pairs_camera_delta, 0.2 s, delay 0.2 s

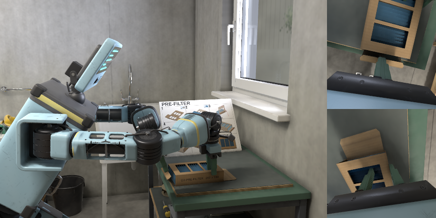R 198 248 1272, 7 97 24, 20 22 -96, 43. L 9 248 1287, 35 91 23, 20 16 -97, 0. Base. Camera 1294, -1 -98 -17

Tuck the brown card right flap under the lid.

R: position x=-1 y=+20 z=+4 rotation rx=-2.1 ry=-1.0 rz=+0.3 grip=-6 | L: position x=-11 y=+22 z=+2 rotation rx=+1.5 ry=+1.3 rz=-7.0 | base forward=+0 left=+0 turn_left=+0.0
